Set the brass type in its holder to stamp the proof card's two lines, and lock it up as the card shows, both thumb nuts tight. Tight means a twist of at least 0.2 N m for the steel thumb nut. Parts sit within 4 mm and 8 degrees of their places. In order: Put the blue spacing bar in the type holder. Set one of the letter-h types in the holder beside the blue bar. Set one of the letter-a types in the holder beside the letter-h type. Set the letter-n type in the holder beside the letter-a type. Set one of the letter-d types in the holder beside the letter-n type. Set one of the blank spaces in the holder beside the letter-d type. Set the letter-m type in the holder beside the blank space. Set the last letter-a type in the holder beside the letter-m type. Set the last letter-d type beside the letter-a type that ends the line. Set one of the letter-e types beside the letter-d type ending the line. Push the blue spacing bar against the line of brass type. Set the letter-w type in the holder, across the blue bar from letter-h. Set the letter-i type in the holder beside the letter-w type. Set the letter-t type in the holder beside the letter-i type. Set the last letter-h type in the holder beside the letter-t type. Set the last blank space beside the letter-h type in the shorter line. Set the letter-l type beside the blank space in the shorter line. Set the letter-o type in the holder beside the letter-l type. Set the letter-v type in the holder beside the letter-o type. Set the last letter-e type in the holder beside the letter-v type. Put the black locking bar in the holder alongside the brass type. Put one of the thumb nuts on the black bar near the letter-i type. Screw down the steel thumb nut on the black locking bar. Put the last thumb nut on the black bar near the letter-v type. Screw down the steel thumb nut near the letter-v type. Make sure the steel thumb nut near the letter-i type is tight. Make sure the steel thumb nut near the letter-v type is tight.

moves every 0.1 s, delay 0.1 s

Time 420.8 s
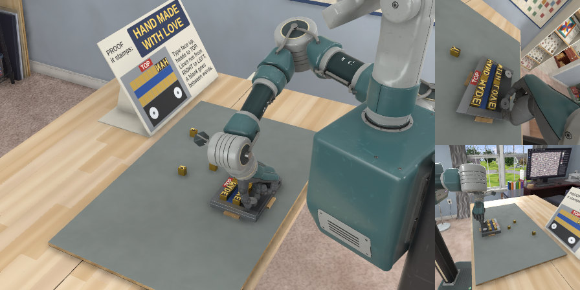C535 R519709493497600497564504577012t510527624i516566625m506543571r490540563l479539557e546631535

R499499498500455500500t501498500
R500499498501449500500t500498500
R500500499501447500500t504504500i499498500m500500503r500500503l500500502
R500500499501464500500t504506500i500496500
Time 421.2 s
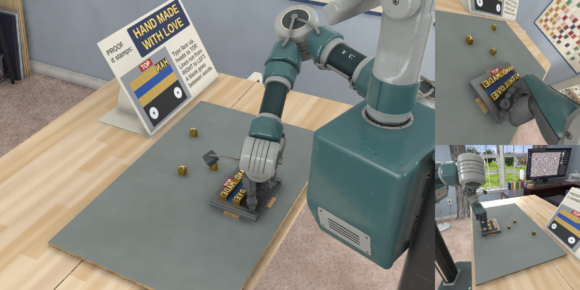C535 R519709492499600497501503600016t511525624i516568625m506543571r490540563l479539557e546624535

R500499498500485500500l500500502
R500499498500497500500t501500500i500496500
R499500499500503500500t501503499i500498499
R500500499500520500500t501507498i501493498m500500499r500501498l500500499
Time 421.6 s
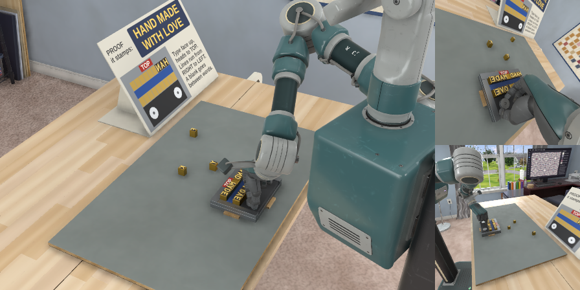C535 R519709493500600497479503598012t515527625i515566626m506543574r490540566l479539559e548620536

R500500498500538500500t501513497i501490497m500500497r500500497l501500497
R500500498500548500500t501513497
R500500499500549500500m500500497r500500497e495518498
R501500499500549500500t505511497i501491497m500500497r500500497l501500498
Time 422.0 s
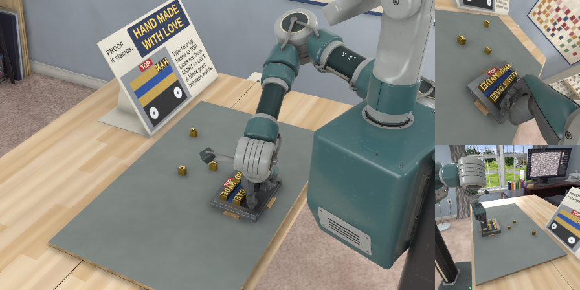C535 R519709492498600497530504595009t511530624i516564625m506544571r490540563l479539557e546626535

R502500498500546500500t506508498i501493498m500500498r500500498l500500498
R501500498500531500500t504503500i500498500m500500501r500500501l500501500
R500499498500510500500t502500500i499501500l500500501
R498499500500485500500t502498500i500502500
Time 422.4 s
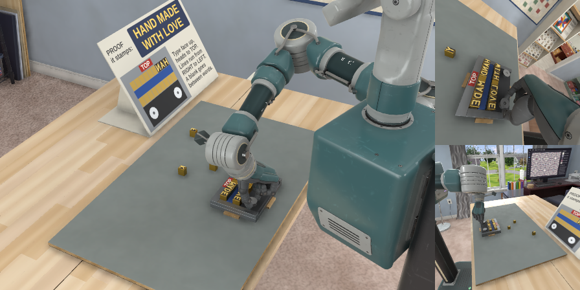C535 R520709492497600498574504567009t509530624i516564625m506543570r491540562l479540556e546631535

R498500500500467500500t502497500i500502500
R499500499500458500500t502497500i500502500
R500499498500459500500
R501499499501473500500t502498500m500500501r500500501l500500501
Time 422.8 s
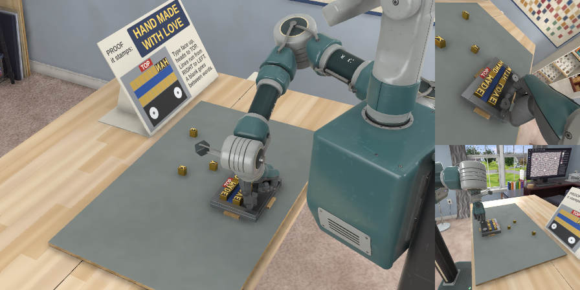C535 R519709492498600496538504593014t511527624i516567625m506544571r491540563l479539556e545629535

Rt503498500m500500502r500500502l500500502
Rt503499501i499501500m500500502
Rm500500502r500500502l500500502
Rt502500500
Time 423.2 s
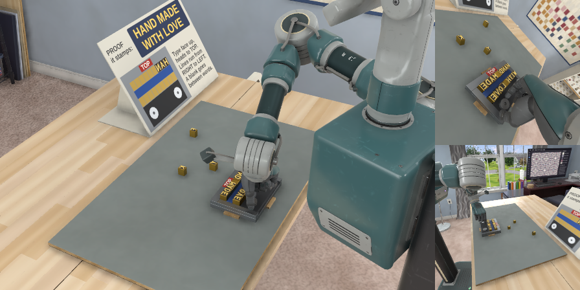C535 R519709493499600497522503597016t513525624i515568625m506543573r491540564l479539558e546626535

Rt501500500
R500495498m500500501
R500488498
R500484498
R500486499
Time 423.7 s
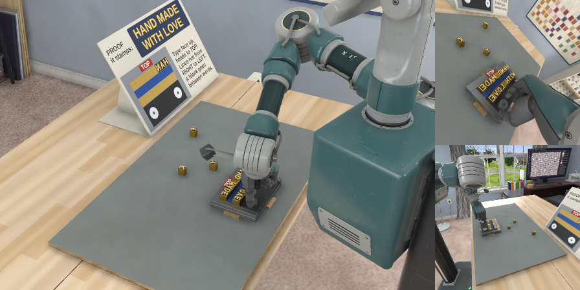C535 R519706492498600497522503597016t515525624i515569625m506543574r491540566l479539559e546625535

R500490499
hold
hold
hold
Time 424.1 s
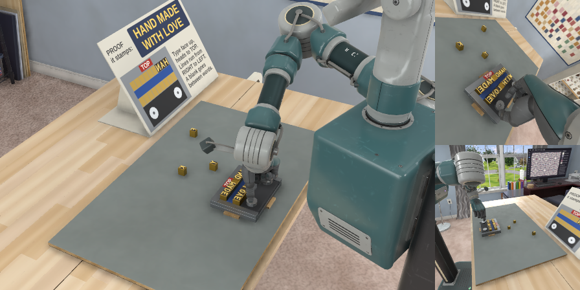C535 R519702493498600497522503597016t515525624i515569625m507543574r491540566l479539559e547622535

hold
hold
R499500498
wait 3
Rt500499501i500502501m500500501
Rt500491502i500511502m499501512
Rt500478502i504524502m498513534
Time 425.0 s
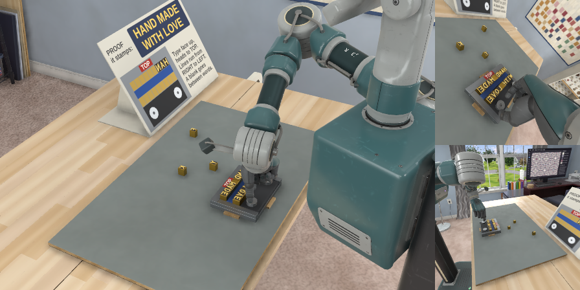C535 R519703492498600497522503597018t514524625i515570626m507543575r491540566l479539559e547622535

Rt501469499i504527500m497541547
Rt501472497i507525497m500560538
Ri506515497m502545518
Rm502527502
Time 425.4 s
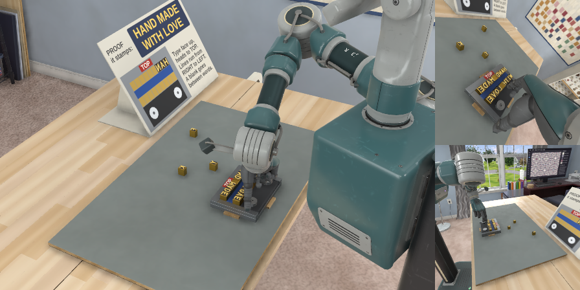C535 R519703492498600497522503597078t515495625i519598626m504578623r491540566l479539559e547622535

Rm501510499
hold
R501500500t500505501i500492501m500492500
R502500503500499500500t500511501i500486501m500488500e504496502
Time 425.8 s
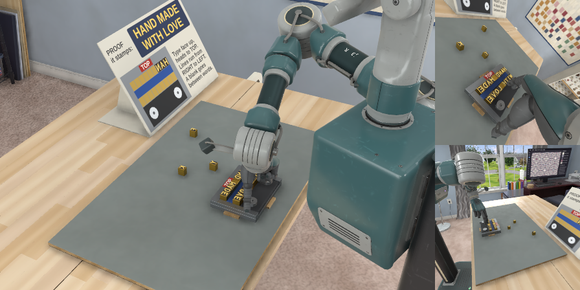C535 R519703492498600497522503597096t515488623i523606624m506605625r491540566l479539559e547622535

R504500506501499500500t500515501i500486501m500488500e505493502
R506500508502499500500t500513500i500489500m500489500e506490503
R506501509502499500500t500512500i500488500m500488500e506488502
R506501510501498500500t500513500i500489500m500488500e507486501
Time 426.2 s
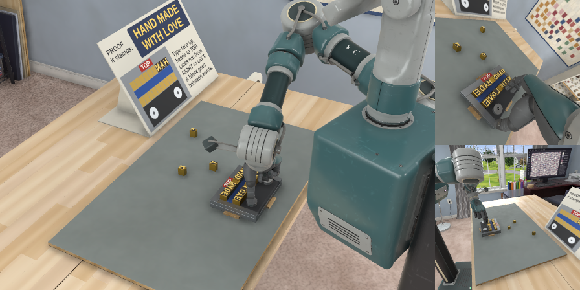C535 R520703495498600498521502598073t515503624i523590626m506592625r491540566l479539559e548620536

R506500511501498499500t500513500i500489500m500488500e509489503
R507500510502498499500t500511500i500488500m500488500e509494505
R507501510t500510500i500489500m500488500e509497505
R506501510502499500500t500508500i500494500m500495500
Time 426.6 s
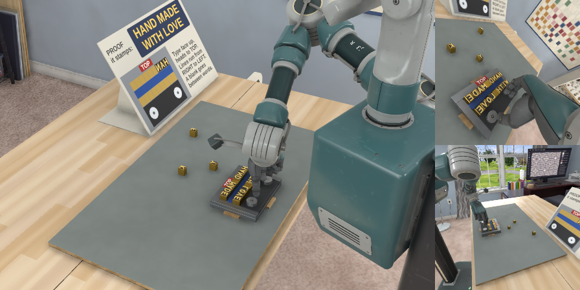C535 R524703501499600500519500598041t515518624i523574626m506574625r491540566l479539559e552616537

R506501510502499500500t500502500i500496500m500496500
R507501510502498500500t500503500
R506501510t500502499i500497499m500497499
R507501510502499499500t500502500i501500500m500499500
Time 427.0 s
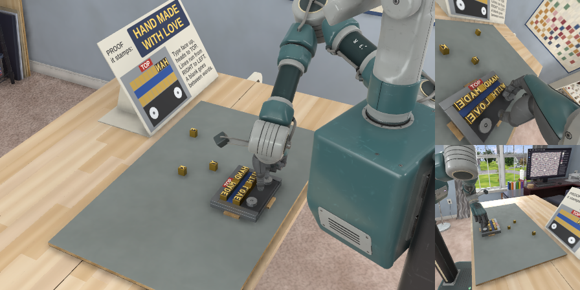C535 R526704505499600502516498599030t515524625i523568626m506569625r491540566l479539559e555615539

R506502510502499499500
R506503510502498500500i500501500
R505503509
R505502506501499500500
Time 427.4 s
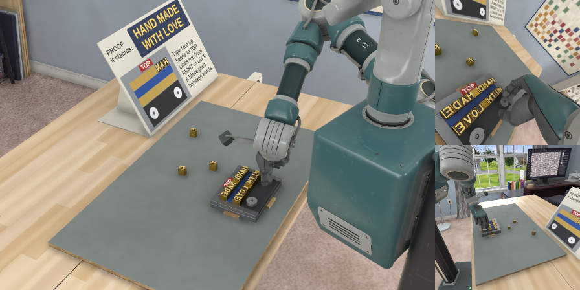C535 R528705510499600504514496599028t515525624i524568625m506568625r491540566l479539559e559614541

R503501503
hold
hold
hold
R499503499
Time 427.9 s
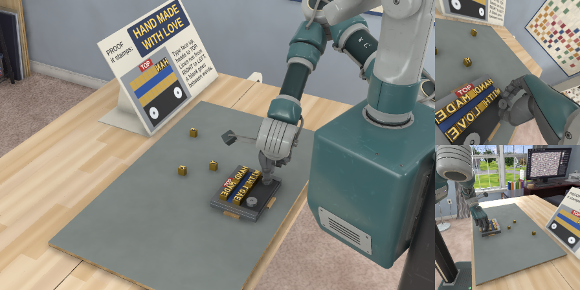C535 R529705512500600505514495599028t515525625i524568625m506568625r491540566l479539559e561614542

R499507500500500499500
R500508500
R500506499t500503500i500498500m500497500
Rt500506500i500496500m500495500
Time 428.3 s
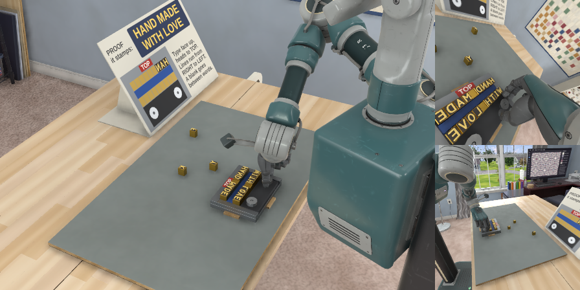C535 R529708512500600505514495599028t515525625i524568625m506568625r491540566l479539559e560616542

Rm500495500
Rt500505500i500496500m500495500
R500500499t499500500i500496501m500499500
Ri500496500
